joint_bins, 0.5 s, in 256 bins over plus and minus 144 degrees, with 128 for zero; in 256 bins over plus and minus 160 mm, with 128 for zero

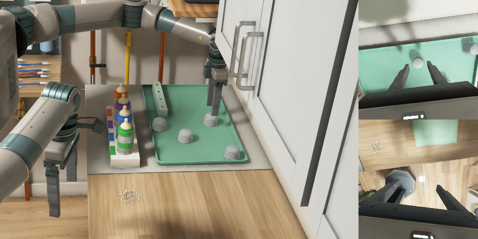R joints 94 63 -80 144 102 -97 82, 375 -281 183, 0 0 -100, 0 -100 0, 128. L joints 86 50 -90 73 -92 86 -140, 699 442 71, 0 -1 -100, 29 -96 1, 61. Torso joints 760. Base. Camera 716 -1343 1052, -6 86 -51, 99 12 8

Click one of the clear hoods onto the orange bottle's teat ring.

128 128 128 128 128 128 128 255 125 127 128 127 127 125 128 122 129 128 128 128
